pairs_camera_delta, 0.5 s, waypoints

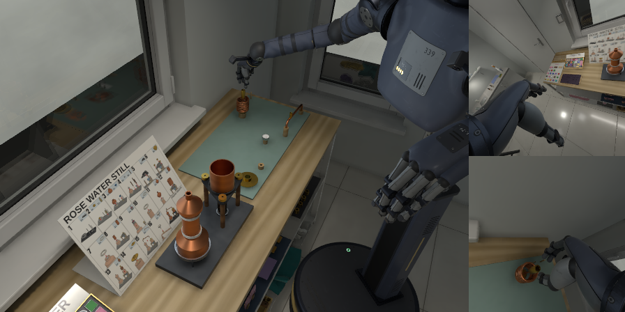R 40 -319 1699, -1 75 67, -37 -62 69, 30, tips 15 25 124, 23 69 126, 6 69 125, -10 40 66, -21 39 60. L 274 59 601, -1 74 67, 94 -21 26, 96, tips 15 12 123, 21 -106 124, 4 -106 125, -13 -107 122, -28 -104 102. Base. Camera 1077, 2 -75 -66

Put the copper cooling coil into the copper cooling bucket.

R: position x=-1 y=+32 z=+29 rotation rx=+0.0 ry=-0.3 rz=+0.4 thumb thumb_x=+0 thumb_y=+0 thumb_z=+0 index index_x=+0 index_y=+0 index_z=+0 middle middle_x=+0 middle_y=+0 middle_z=+0 ring ring_x=+0 ring_y=+0 ring_z=+0 little little_x=+0 little_y=+0 little_z=+0 | L: position x=+0 y=+0 z=+0 | base forward=+0 left=+0 turn_left=+0.0
